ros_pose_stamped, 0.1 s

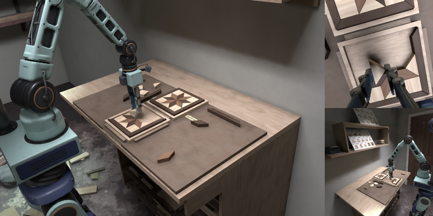R 435 70 84, 0 -1 -100, -1 -100 1, 30. Base. Camera -132 -950 736, 49 71 -50, 78 -61 -10
pose: {position: {x: 0.4353, y: 0.0705, z: 0.0842}, orientation: {x: 1.000, y: -0.006, z: 0.000, w: 0.006}}
gripper: {position: 0.0298}
base: {forward: 0.0000, left: 0.0000, turn_left: 0.000}

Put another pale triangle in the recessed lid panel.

pose: {position: {x: 0.4199, y: 0.1041, z: 0.0812}, orientation: {x: 1.000, y: -0.006, z: -0.002, w: 0.003}}
gripper: {position: 0.0220}
base: {forward: 0.0000, left: 0.0001, turn_left: 0.000}
